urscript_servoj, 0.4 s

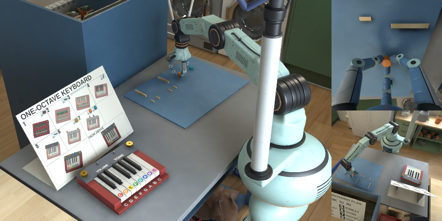R joints 17 72 38 1 67 9, 665 -206 32, -1 0 -100, 90 -44 -1, 16, tips 0 -16 145, 14 8 145, -13 7 145. Torso joints 320. Base. Camera -574 1156 1140, 57 -58 -59, -71 -71 1
servoj([0.2984, 1.2488, 0.6623, 0.0248, 1.1705, 0.1535])
rq_move(227)
set_thumb([0.000, -0.016, 0.145])
set_index([0.014, 0.008, 0.145])
set_middle([-0.013, 0.007, 0.145])
set_torso([0.320])
set_base([0.000, 0.000, 0.0000])

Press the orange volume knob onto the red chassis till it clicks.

servoj([0.2989, 1.2139, 0.6716, 0.0245, 1.1963, 0.1538])
rq_move(253)
set_thumb([0.000, -0.001, 0.137])
set_index([-0.005, -0.003, 0.133])
set_middle([0.007, -0.004, 0.132])
